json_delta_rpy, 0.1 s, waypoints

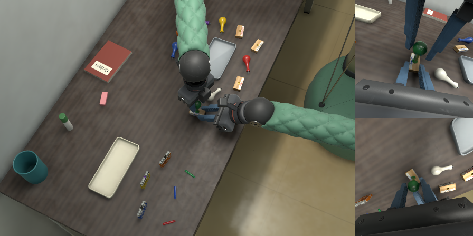R 641 -602 848, 0 0 -100, -92 38 0, 34. L 642 -580 800, 0 -84 -55, -100 0 0, 24. Camera 1245 -334 2022, -40 -23 -88, -37 93 -8

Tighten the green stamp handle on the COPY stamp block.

{"right": {"position": {"x": -0.2, "y": -0.9, "z": -0.6}, "rotation": {"roll": 0.2, "pitch": 0.1, "yaw": 51.1}}, "left": {"position": {"x": 0.2, "y": -0.6, "z": -0.4}, "rotation": {"roll": -0.1, "pitch": 0.0, "yaw": 0.2}, "grip": 0.01}}
